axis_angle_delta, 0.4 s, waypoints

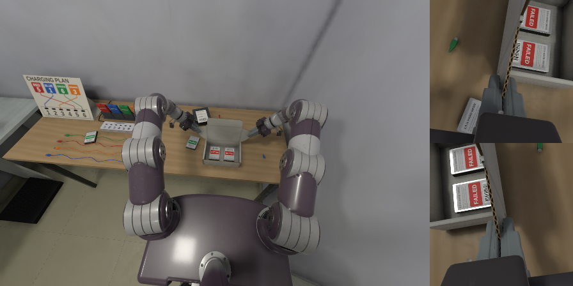R 555 -157 159, 0 63 -78, 100 -1 -1, 6. L 559 152 159, -1 -63 -78, -100 0 1, 6. Base. Camera 14 6 865, 55 5 -84, 9 -100 0

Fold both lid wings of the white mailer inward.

right position: -1.2 0.2 0.1; rotation: 0.03 -0.03 -1.00 14.8; gripper: 0.0
left position: -1.2 -0.3 0.1; rotation: 0.00 0.00 1.00 14.4; gripper: 0.0
base: 0.0 0.0 0.0
